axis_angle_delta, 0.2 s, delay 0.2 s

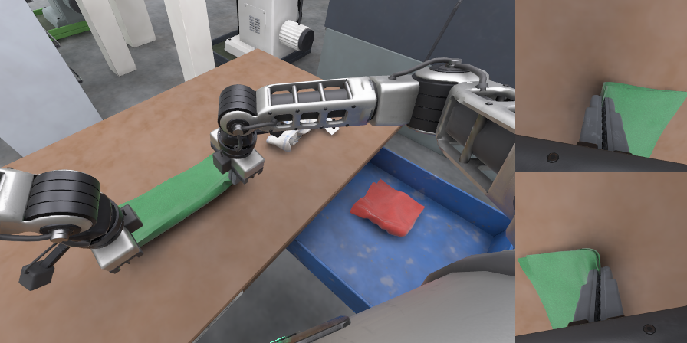R 437 -82 890, 15 6 -99, -92 -37 -16, 2. L 344 149 889, 16 6 -99, 92 37 17, 2. Base. Head -19 52. Camera 111 -24 1330, 58 -20 -79, -32 -95 0

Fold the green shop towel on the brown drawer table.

right position: -1.7 -0.7 -1.6; rotation: 0.31 -0.95 -0.07 0.4; gripper: 2.8
left position: -1.7 -0.7 -1.6; rotation: -0.31 -0.95 0.02 0.5; gripper: 2.8
head: 0.1 -0.1
